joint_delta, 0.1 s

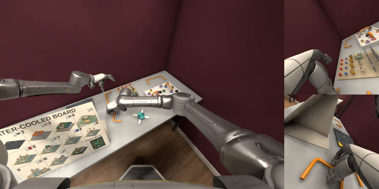R joints 62 10 -78 83 68 -46 -11, 527 214 802, 0 0 -100, -5 100 0, 0, tips 18 41 122, 19 63 122, 7 47 73, -11 44 65. L joints 69 70 -100 91 -11 0 105, 716 271 939, 22 -18 -96, -80 53 -28, 104, tips 9 10 133, 25 -112 135, 7 -113 135, -11 -43 71. Torso joints 758. Base. Camera 136 2 1456, 68 -1 -73, -1 -100 0

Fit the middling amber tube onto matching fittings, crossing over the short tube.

R502503502506500496504500t501511496i502490495m500500497r500501497 Lt500500500i500500500m500500500r500499500 B500500500
